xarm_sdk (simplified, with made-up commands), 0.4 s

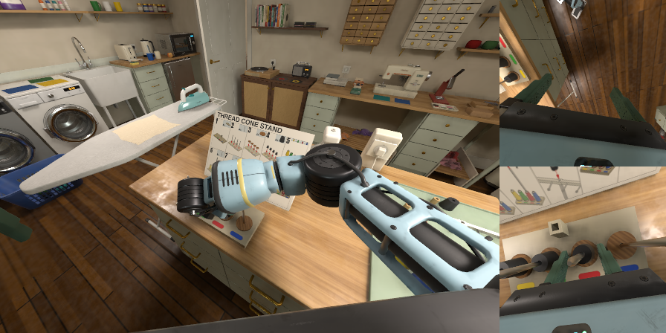R 491 46 64, 40 -28 -87, -59 -81 -1, 54. L 280 396 311, 0 0 -100, -43 90 0, 110. Base. Camera 146 -8 566, 74 -7 -67, -10 -100 0
right.set_servo_cartesian([490.9, 46.2, 63.7, -179.0, -29.1, -36.8])
right.set_gripper_position(414)
left.set_servo_cartesian([280.4, 395.7, 310.9, -179.8, -0.1, -154.6])
left.set_gripper_position(850)
base.move(0.0, 0.0, 0.0)

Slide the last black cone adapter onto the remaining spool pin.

right.set_servo_cartesian([491.8, 45.7, 83.1, -179.0, -29.1, -36.8])
right.set_gripper_position(445)
left.set_servo_cartesian([280.5, 395.6, 311.2, -179.8, -0.1, -154.6])
